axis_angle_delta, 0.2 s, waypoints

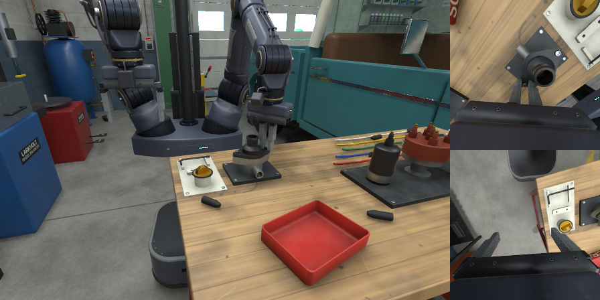R 483 -105 1016, 0 0 -100, 0 100 0, 110. L 478 233 923, 0 0 -100, -67 -74 1, 13. Base. Camera 1081 47 1187, -91 10 -41, 11 99 0

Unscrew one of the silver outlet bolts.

right position: 0.0 0.0 0.0; rotation: 0.28 -0.96 -0.01 0.1
left position: 0.0 0.0 0.0; gripper: 2.4
base: 0.0 0.0 0.0
